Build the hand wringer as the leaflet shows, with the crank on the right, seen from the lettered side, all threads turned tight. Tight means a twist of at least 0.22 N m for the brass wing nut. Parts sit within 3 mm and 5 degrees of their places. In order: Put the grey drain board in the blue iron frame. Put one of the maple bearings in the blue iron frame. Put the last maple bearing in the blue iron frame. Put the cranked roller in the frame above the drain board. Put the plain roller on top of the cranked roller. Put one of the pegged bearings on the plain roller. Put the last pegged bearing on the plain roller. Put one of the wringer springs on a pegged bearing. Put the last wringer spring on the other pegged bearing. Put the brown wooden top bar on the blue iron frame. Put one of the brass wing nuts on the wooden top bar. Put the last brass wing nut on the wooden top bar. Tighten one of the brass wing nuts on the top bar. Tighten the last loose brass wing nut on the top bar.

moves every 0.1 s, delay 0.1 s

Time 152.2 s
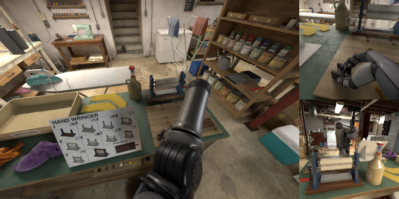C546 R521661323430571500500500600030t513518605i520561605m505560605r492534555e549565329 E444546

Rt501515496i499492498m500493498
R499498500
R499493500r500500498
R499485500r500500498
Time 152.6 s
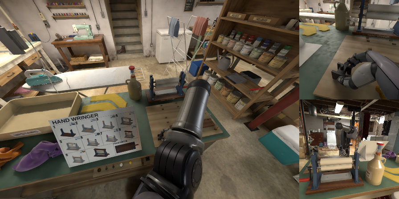C546 R521661323430571500500500600027t513520604i520559605m505560605r492534553e549565329 E444546

R499475500r500500498
R499466501500500501500
R499454505500502503500r500500498
R498445510499505506500e469453496
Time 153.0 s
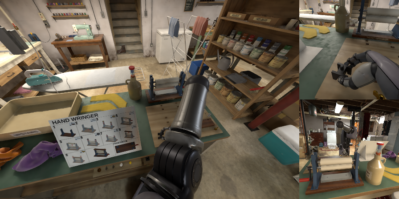C546 R521655323430571500500500600027t512520604i520559605m505560605r492534550e545560330 E444546

R497441517498509510500
R496442523496513514500r500501498
R495447527495516517500
R495453531494517518500e471463485
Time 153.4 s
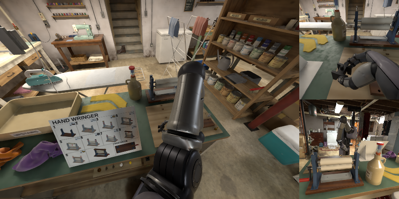C546 R521638328424565504508503600027t512520604i520559605m505560605r492534549e535545328 E444546

R494458534493518518500e469468485
R494461536492518517500t502513497r500501499e469469483
R493463538491519515500
R493465540490520514500e466470477
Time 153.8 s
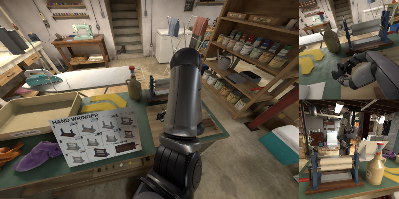C546 R519624339415550515525514596027t512520604i520559605m505560605r492535547e526534323 E444546

R492466542490520512500e459472474
R492467545489521510500e457473470
R490467548489522506500
R489467550489523503500
